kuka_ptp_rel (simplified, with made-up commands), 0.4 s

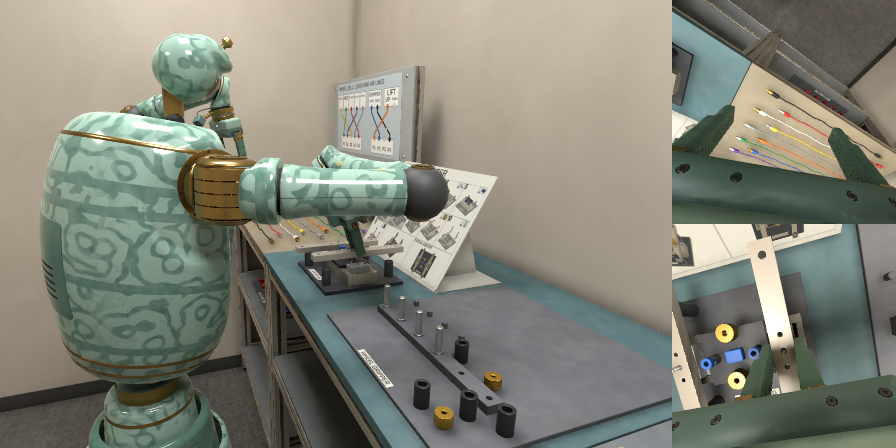R joints 99 42 -85 128 -149 122 63, 452 -165 92, 29 -11 -95, -35 -94 0, 24. L joints 156 69 -107 127 158 -123 101, 379 299 273, 21 0 -98, -1 100 0, 110. Torso joints 252. Base. Camera -214 -864 388, 63 74 -24, 76 -65 0

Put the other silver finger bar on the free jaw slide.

R: PTP_REL {A1 -1.18, A2 0.19, A3 -0.59, A4 0.03, A5 -0.99, A6 -0.92, A7 0.49}
R: GRIP(0.3)
